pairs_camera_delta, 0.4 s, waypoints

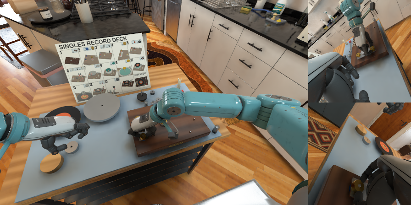R -44 137 549, 1 66 75, -100 -2 4, 9, tips 13 30 106, 18 63 106, 7 44 65. L -242 122 409, 0 66 75, -74 51 -45, 19, tips 17 -23 106, 17 -70 108, 6 -44 74. Base. Head -18 49. Camera 561, 0 -66 -75

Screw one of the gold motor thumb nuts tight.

R: position x=+0 y=-1 z=+0 rotation rx=-0.1 ry=+1.1 rz=+2.0 grip=-9 thumb thumb_x=+6 thumb_y=+11 thumb_z=-5 index index_x=+2 index_y=-12 index_z=-5 middle middle_x=+0 middle_y=+0 middle_z=-2 | L: position x=+0 y=+0 z=+0 grip=+1 thumb thumb_x=+0 thumb_y=+0 thumb_z=+0 index index_x=+0 index_y=+0 index_z=+0 middle middle_x=+0 middle_y=+0 middle_z=+0 | base forward=+0 left=+0 turn_left=+0.0
